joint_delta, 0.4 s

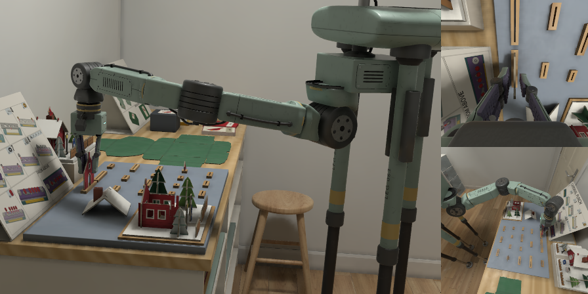R joints -12 101 91 68 -100 -93 56, 806 -243 82, 0 -1 -100, -93 38 0, 20. Torso joints 618. Base. Camera 958 1400 516, -30 -93 -22, -96 29 5

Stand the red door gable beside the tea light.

R498498500504502502498480 B500500500
